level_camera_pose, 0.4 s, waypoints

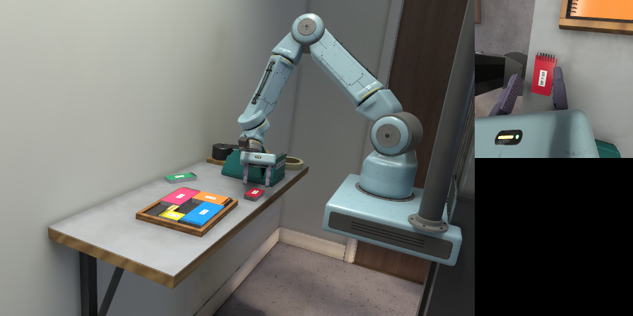R 62 381 1078, -5 79 -61, -100 0 8, 54. Camera 1229, 2 28 96, 100 -9 0
R515595519495579439400500508054

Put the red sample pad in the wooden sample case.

R515602519495579439400500508054
